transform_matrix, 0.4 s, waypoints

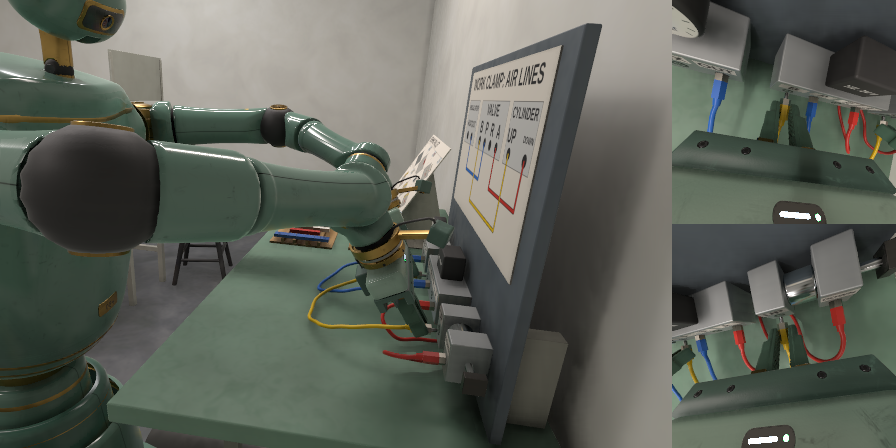R 686 -138 69, 51 10 -85, -10 -98 -18, 14. L 707 55 68, 48 -21 -85, -12 -98 18, 14. Base. Camera 557 -655 368, 0 95 -30, 100 2 7
right matrix: 0.852 -0.102 0.513 0.686 -0.178 -0.979 0.101 -0.138 0.492 -0.177 -0.852 0.069; gripper: 0.014
left matrix: 0.870 -0.119 0.478 0.707 -0.017 -0.977 -0.212 0.055 0.493 0.177 -0.852 0.068; gripper: 0.014
base: 0.000 0.000 0.000

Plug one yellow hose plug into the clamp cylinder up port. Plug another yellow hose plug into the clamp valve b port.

right matrix: 0.847 -0.100 0.522 0.699 -0.177 -0.979 0.099 -0.139 0.501 -0.176 -0.847 0.070; gripper: 0.000
left matrix: 0.868 -0.119 0.482 0.721 -0.016 -0.977 -0.214 0.053 0.496 0.178 -0.850 0.069; gripper: 0.000
